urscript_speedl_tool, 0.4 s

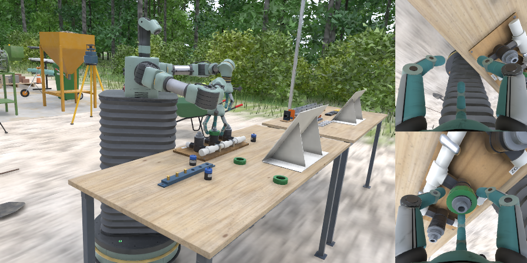R 112 390 1603, 0 100 0, -83 0 55, 68, tips 0 -42 146, 36 21 146, -36 22 147. L 176 300 1863, 0 100 0, 64 0 -77, 70, tips 0 43 146, 37 -21 146, -37 -21 146. Base. Camera 484, 1 24 97, 100 -6 0

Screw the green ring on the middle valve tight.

speedl(in_tool([0.000, 0.002, 0.002, 0.01, 0.01, -2.23]), a=5) # right
rq_move(130) # right
set_thumb([0.000, 0.000, 0.000]) # right
set_index([0.000, 0.000, 0.000]) # right
set_middle([-0.002, -0.001, 0.000]) # right
speedl(in_tool([0.000, 0.000, 0.000, 0.00, 0.00, 0.00]), a=5) # left
rq_move(130) # left
set_thumb([0.000, 0.000, 0.000]) # left
set_index([0.000, 0.000, 0.000]) # left
set_middle([0.000, 0.000, 0.000]) # left
set_base([0.000, 0.000, 0.000])
